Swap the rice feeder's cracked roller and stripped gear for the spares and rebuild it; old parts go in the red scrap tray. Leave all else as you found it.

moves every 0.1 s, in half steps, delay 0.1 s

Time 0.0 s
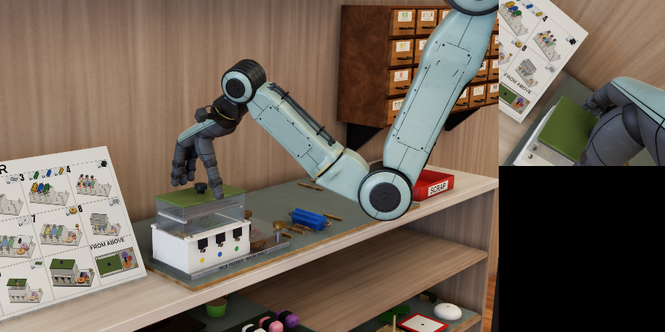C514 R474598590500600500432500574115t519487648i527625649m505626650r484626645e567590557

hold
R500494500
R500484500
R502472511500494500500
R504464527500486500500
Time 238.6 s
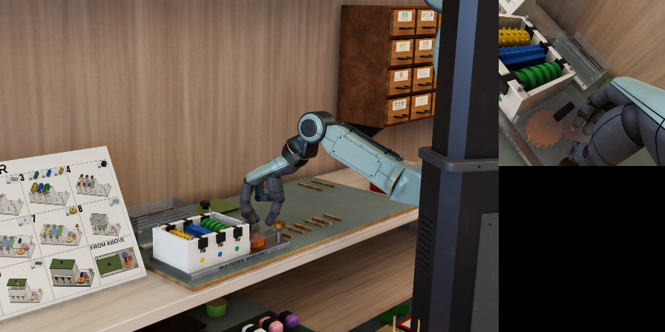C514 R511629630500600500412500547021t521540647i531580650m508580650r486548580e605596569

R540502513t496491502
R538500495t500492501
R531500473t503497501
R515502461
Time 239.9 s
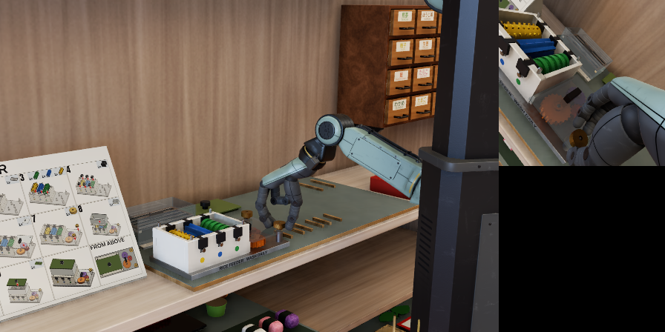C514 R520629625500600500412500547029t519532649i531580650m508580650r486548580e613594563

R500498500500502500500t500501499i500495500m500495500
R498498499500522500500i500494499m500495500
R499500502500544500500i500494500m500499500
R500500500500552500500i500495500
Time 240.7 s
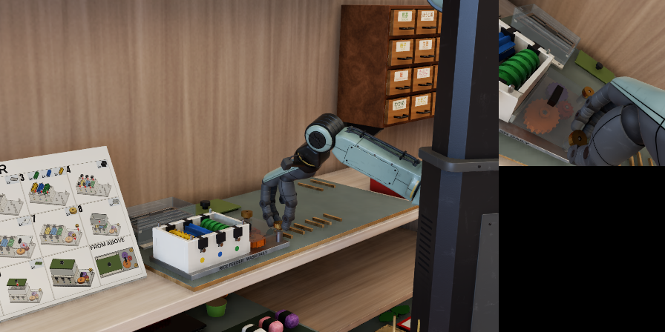C514 R520629625500600501444499583020t519535649i531573650m508574650r486548579e615594566

R499500502500564500500m500495498r500500497
R499500502498566499500t501507499i499496499m500497499
R500500500498568499500t501503499i500499499m500499499r500500501
R500500500500558497500t500500499i500501500m500501500
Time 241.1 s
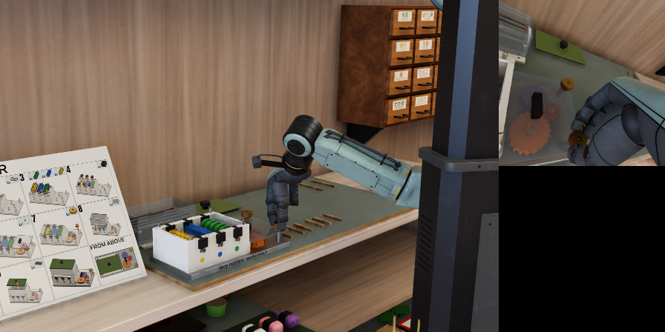C514 R520629625499600500497500600019t519535649i531573650m508573650r486549575e603596573

R500500500500508497500i500501500
R500500500498454499500t501500500i500502500m500501500
R500498500498430499500t500499500i500502500m500501500
R500498500500428500500t500498500i500503500m500502500
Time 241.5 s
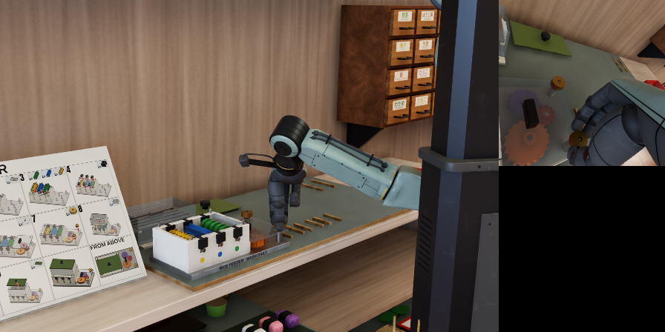C514 R520629625501600500498500600022t520534648i531574650m508575650r486548576e604596573

R500500500499432502500
R500502500499436502500
R500500500500440503500i500502500m500502500r500500501
R501500498500444503500t500501500m500503500r500500502
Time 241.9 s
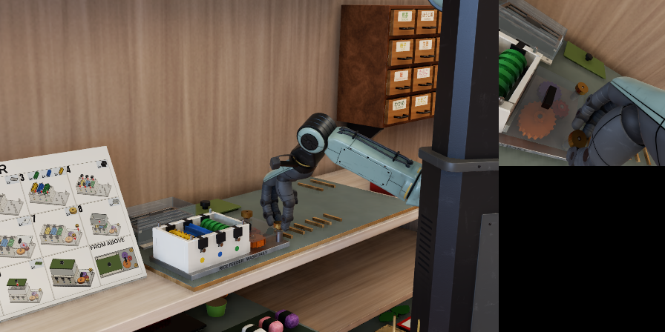C514 R520629625501600500444501583026t520532648i531577650m508577650r486548576e615594566

R500500500499446502500i500502500r500500502
R500500500500446500500r500500502
R499500502500446500500
R500500500499444502500t500502500i500498500m500497500r500500501
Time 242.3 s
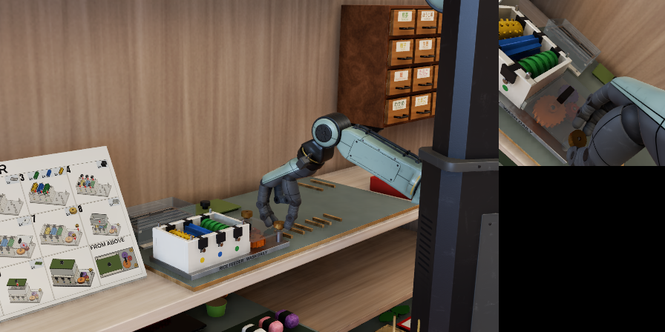C514 R520629625501600501418500557028t520533648i531579650m508579650r486548579e614594563

R500498500499442502500t500504500i500496500m500495500
R502500501500442500500t500501500m500495500
R499500502498436499500t500498500i499496500m500495500
R499500502498438499500i499500500m500495500
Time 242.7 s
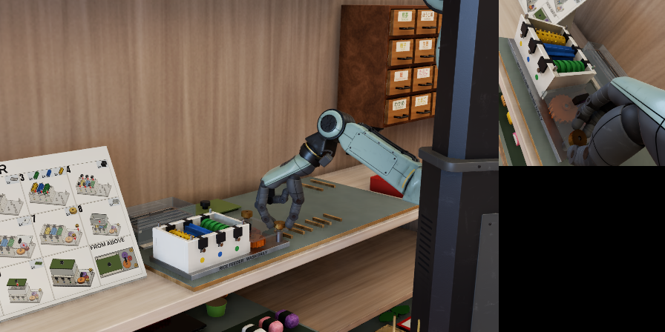C514 R520629625500600501401500510022t520534648i531576650m508575650r486548579e605595567

R500500500498484499500t500503500i499500500m500499499
R501500498498540499500t500508499i500498499m500499498r500501498
R502500497500562500500t501511498i500496499m500498498r500500496
R501498498500562503500m500496499
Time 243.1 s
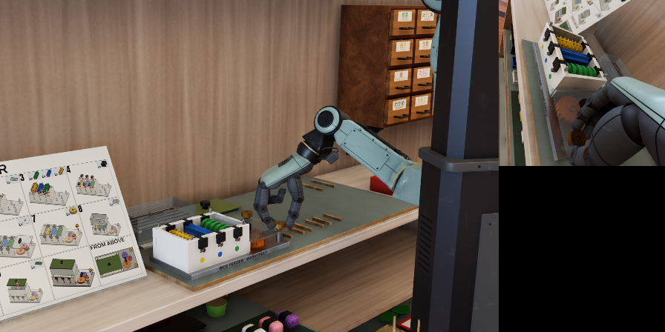C514 R520629625501600500400501505021t519534648i530576650m508573649r486548579e605595567

R500498500500560503500i499495499m500494498r500500497
R499500502500558500500r500500497
R498500499500556500500t502508498i499495499r500500497
R498498499502556501500t502509498r500501497
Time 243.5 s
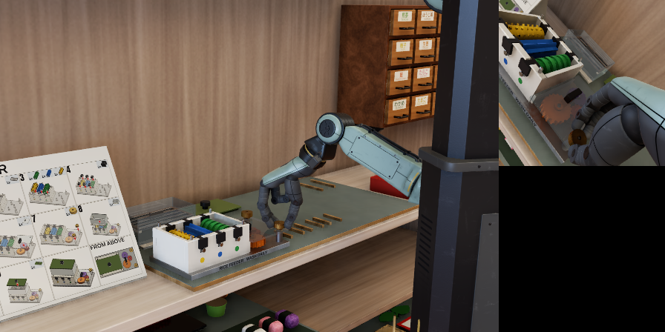C514 R520629625500600500413501549019t519536648i531575650m508572649r486549574e613594563

R500498500502556501500r500501497
R498498499502556501500
R498498499501558498500r500501497
R498498499501560498500
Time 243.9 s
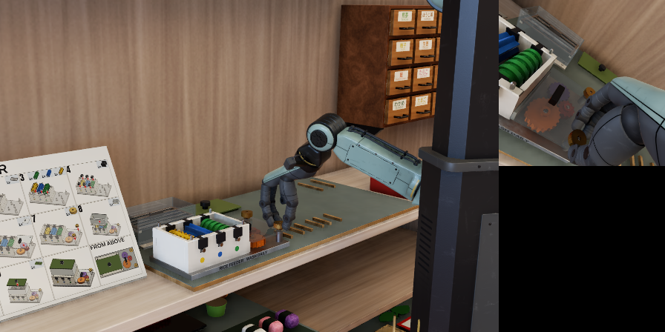C514 R520629625500600500441500581019t519535648i531574650m508572649r486549571e615594566

R498500499500564500500
R498500499500568500500t503508498m500496499r500501499
R497498500500572500500t501503499i500498499m500499499
R497498500501568498500t500499500i500501500m500500499r500500501
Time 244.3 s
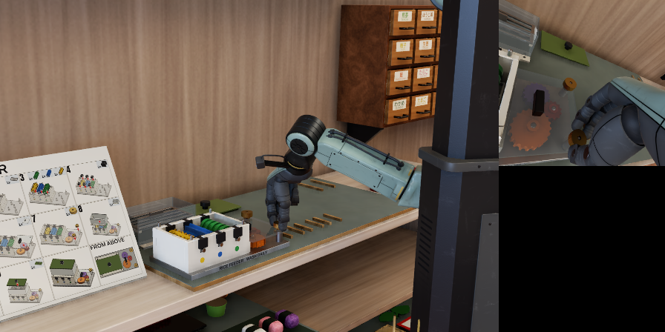C514 R520629625500600500486500599019t519536648i531574650m508572649r486551568e608595571

R497498500500522497500m500501500r500499501
R498500499498466499500t501500500
R500500500500436500500t501499500i500502500m500501500
R503498500500428500500t500498500i500503500m500502500
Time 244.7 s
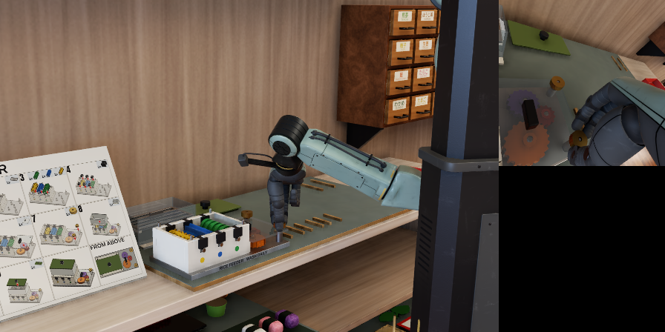C514 R520629625500600500501500600022t519534648i531575650m508574649r486550569e604596573

R500498500500432500500t500497500i500503500m500503500
R497500500500438500500t500498500
R498502499499440502500t500501500i500502500m500503500r500499503
R500500500500444503500i500501500r500499506
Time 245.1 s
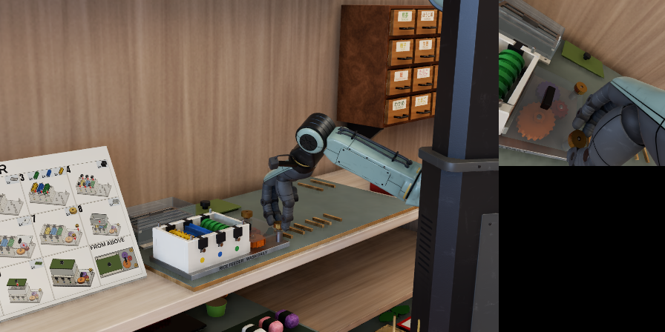C514 R520629625501600500451501587028t519531648i531578650m508577650r486550569e613595568

R503500500500446503500m500502500r500499507
R503500500499446502500r500499506
R502500501500446500500r500499504
R499500502500446500500t501502500i500498500m500498500r500500503
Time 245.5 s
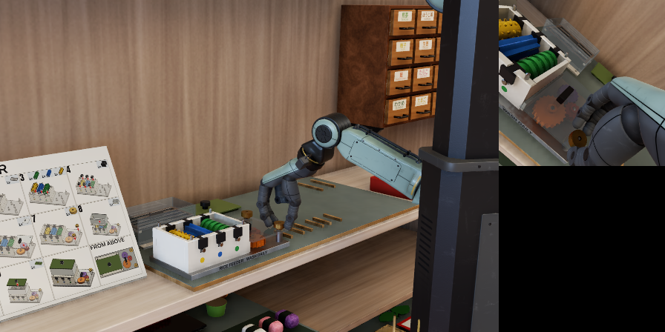C514 R520629625500600500416500554028t519533648i531579650m508579650r486548577e613594563

R499500502500444500500t501505500i500495500m500496500
R500500500500442500500t501500500m500496500
R500500500498436499500i500495500m500495500
R499500502498432499500t499499500i500495500m500495500
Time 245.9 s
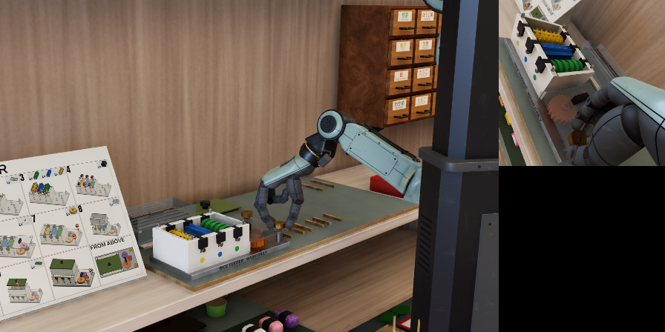C514 R520629625500600501401500513023t520533649i531575650m508576650r486549579e606595567

R500500503498472499500t499501500i500499500m500501500
R502502501498532499500t500505499i499499499m500500499r500500499
R504500498498562499500t501509498i499497498m500499499r500500496
R502498497500564500500t501510498i499495498m500497499
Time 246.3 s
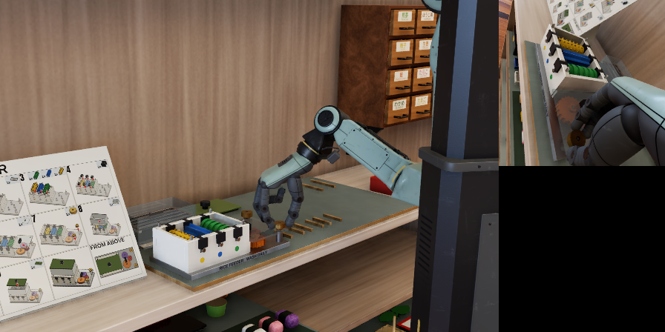C514 R520629625500600500400500509021t519534648i531575650m508574649r486549579e607595566

R500500500502560501500i499494498m499496499r500500496
R499500502502556501500t502508498i499493498m499495498r500500497
R500500500502556501500r500500497
R498500499500556500500t503509498r500501497
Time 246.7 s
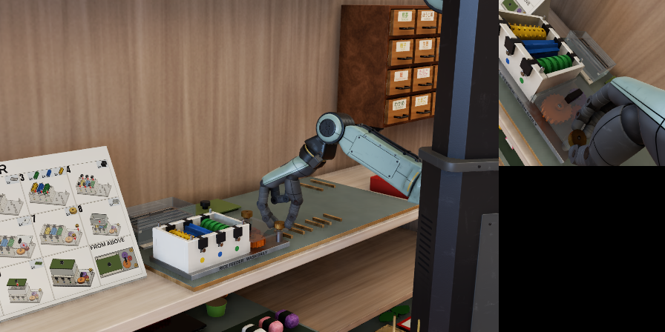C514 R520629625500600500414500551019t518535648i531574649m508573649r486549574e614594563

R500500500500554500500i499495499r500501497
R500500500503554500500
R500500500503558500500t505509498r500501497
R498500499500560500500
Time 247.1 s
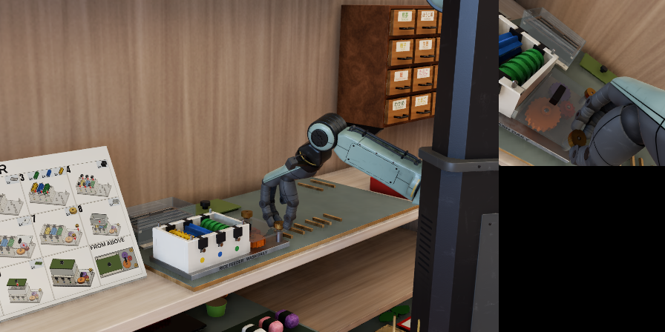C514 R520629625500600501443500582019t516535648i531573650m508573649r486550570e615594567

R497500500500564500500
R497500500500568497500t505509498r500501499
R500500500500572497500
R500500500498572499500r500501499
